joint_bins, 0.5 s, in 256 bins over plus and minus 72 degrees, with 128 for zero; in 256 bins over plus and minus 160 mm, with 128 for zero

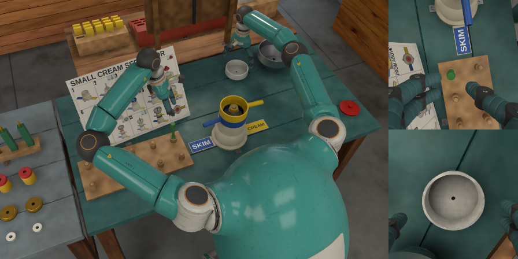R joints 118 51 -106 35 119 -83 -16, 681 -350 74, 0 0 -100, 93 36 0, 118, tips 0 -68 145, 12 66 147, -12 67 147. L joints 111 60 -55 99 -69 97 -131, 477 93 208, -9 -24 -97, -94 35 0, 30, tips 0 24 146, 12 -23 146, -12 -23 147. Torso joints 395. Base. Camera -264 448 1174, 51 -31 -80, -50 -87 2

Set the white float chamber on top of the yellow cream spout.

119 127 131 130 126 137 130 239 128 128 128 128 128 128 128 128 128 128 128 128 128 128 128 128 61 128 128 128 128 128 128 128 128 128 128 128 128 128
